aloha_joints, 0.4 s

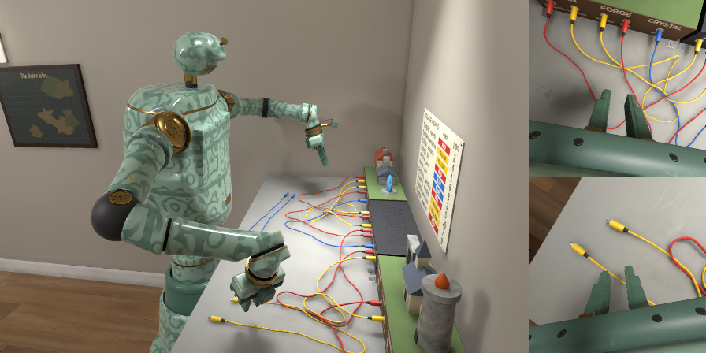R joints 39 78 -53 100 129 -99 -89, 328 -413 65, -29 30 -91, 71 70 0, 21. L joints 64 69 -62 120 93 -95 77, 469 328 168, 34 -1 -94, -2 -100 0, 21. Torso joints 337. Base. Camera 518 -1057 641, -20 91 -36, 98 20 -5
[1.121, 1.209, -1.085, 2.100, 1.623, -1.659, 1.340, 0.19, 0.676, 1.368, -0.928, 1.749, 2.249, -1.734, -1.551, 0.19, 0.337, 0.000, 0.000, 0.000]

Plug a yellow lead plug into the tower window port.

[1.121, 1.209, -1.085, 2.100, 1.623, -1.659, 1.340, 0.19, 0.594, 1.441, -0.958, 1.973, 2.122, -1.823, -1.863, 0.19, 0.337, 0.000, 0.000, 0.000]
